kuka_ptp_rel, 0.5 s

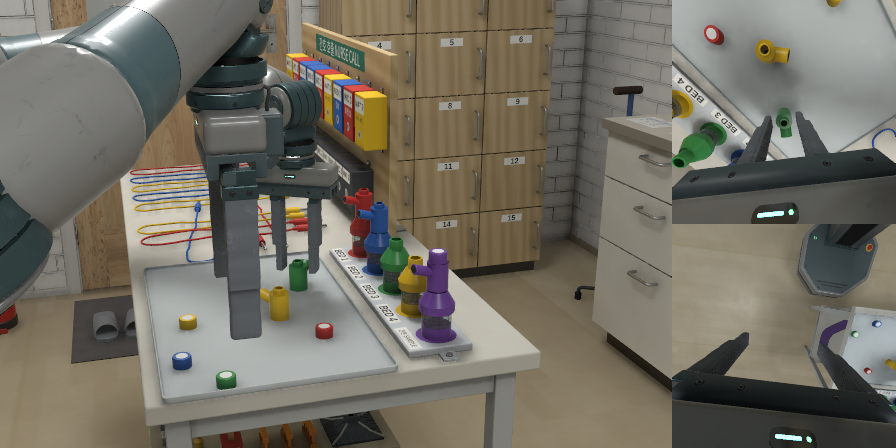R joints 106 66 -82 125 -71 105 -118, 445 -348 251, 0 0 -100, 0 100 0, 128. L joints 98 42 -108 103 -87 76 -60, 604 231 48, 0 0 -100, -86 50 0, 44. Torso joints 637. Base. Camera 379 -1045 540, 21 93 -31, 97 -23 -1

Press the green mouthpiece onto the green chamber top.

L: PTP_REL {A1 -0.96, A2 -0.13, A3 -0.20, A4 -0.28, A5 -0.69, A6 -0.55, A7 0.03}
L: GRIP(0.0)
